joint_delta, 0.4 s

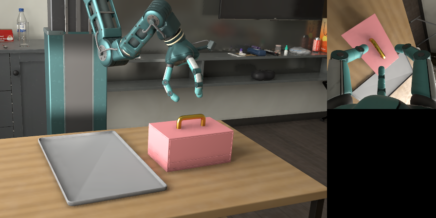R joints -17 25 106 39 -110 86, 530 197 194, 46 10 -88, 49 -86 16, 70, tips 0 -43 153, 38 22 153, -37 22 152. Torso joints 687. Base. Camera 1623 -352 514, -88 38 -29, 38 92 5

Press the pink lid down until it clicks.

done
